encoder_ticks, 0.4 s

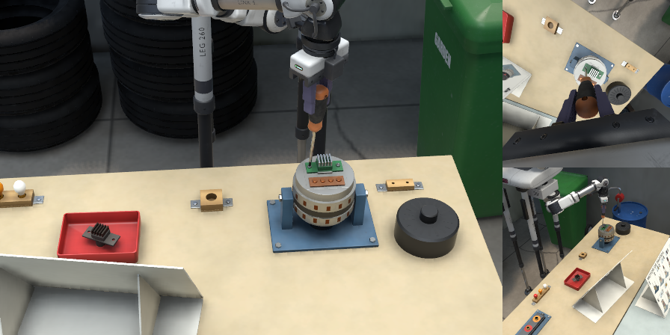R joints 52 115 -68 103 120 -103 19, 664 53 318, 1 0 -100, -66 75 -1, 31. Torso joints 655. Base. Camera 1876 -158 1261, -74 5 -67, 8 100 0
2637,3358,1274,3224,3412,873,2263,31,655,0,0,2048

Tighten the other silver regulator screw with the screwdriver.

2653,3374,1260,3222,3425,894,2745,22,655,0,0,2048
